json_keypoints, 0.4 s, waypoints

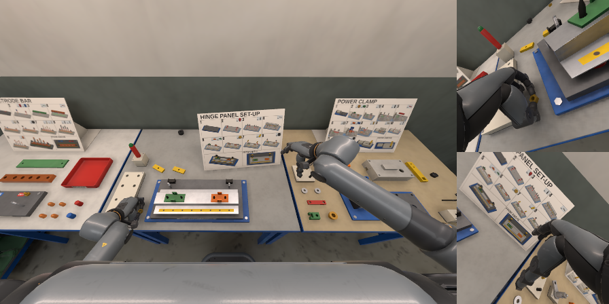R 481 -264 190, 0 -1 -100, 97 26 -1, 96, tips 17 -13 122, 29 106 123, 6 107 125, -18 107 121. L 339 404 -1, 0 0 -100, -99 -14 0, 5, tips 18 -30 107, 25 -59 108, 6 -44 69, -13 -41 62. Base. Head 0 52. Camera 125 0 715, 61 0 -79, 0 -100 0
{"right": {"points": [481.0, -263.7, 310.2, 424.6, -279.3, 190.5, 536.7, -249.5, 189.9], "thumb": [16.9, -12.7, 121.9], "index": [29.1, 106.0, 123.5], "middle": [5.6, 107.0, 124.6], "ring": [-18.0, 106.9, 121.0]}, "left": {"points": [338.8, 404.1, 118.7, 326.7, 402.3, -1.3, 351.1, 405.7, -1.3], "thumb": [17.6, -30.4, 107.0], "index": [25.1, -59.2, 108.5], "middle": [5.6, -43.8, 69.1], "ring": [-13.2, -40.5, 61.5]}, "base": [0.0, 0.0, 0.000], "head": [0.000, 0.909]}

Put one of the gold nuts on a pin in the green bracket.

{"right": {"points": [481.0, -263.3, 310.2, 424.7, -279.2, 190.5, 536.7, -249.1, 190.0], "thumb": [16.8, -12.6, 122.0], "index": [29.1, 105.9, 123.5], "middle": [5.6, 106.9, 124.6], "ring": [-18.0, 106.8, 121.1]}, "left": {"points": [340.1, 398.0, 143.9, 330.1, 396.4, 23.9, 349.9, 399.3, 23.9], "thumb": [17.5, -34.4, 106.7], "index": [25.2, -56.3, 107.4], "middle": [5.6, -43.8, 65.1], "ring": [-13.3, -41.5, 58.6]}, "base": [0.0, 0.1, 0.000]}
